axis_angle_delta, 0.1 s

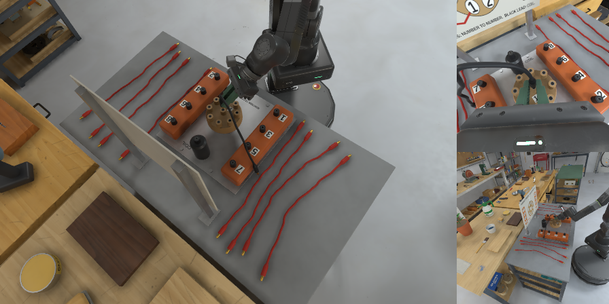R 399 -366 162, 14 -69 -71, -98 -20 0, 13. Base. Camera 970 -370 981, -43 -2 -90, 17 98 -10

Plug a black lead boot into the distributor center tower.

position: 0.0 0.0 0.0; rotation: 0.13 -0.69 -0.71 0.1; gripper: 0.0
